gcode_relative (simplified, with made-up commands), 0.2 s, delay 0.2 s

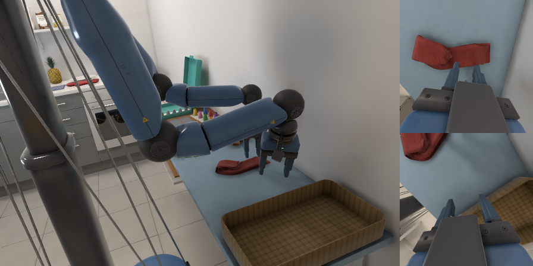R 471 -219 111, 0 25 -97, 87 -48 -13, 60. L 519 -15 60, 0 0 -100, 96 -30 0, 34. Base. Camera 83 -778 540, 27 87 -40, 93 -34 -11

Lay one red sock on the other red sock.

T2 G91 G1 X7.9 Y2.6 Z-0.4 A-0.1 B0.0 C6.4 S39.0
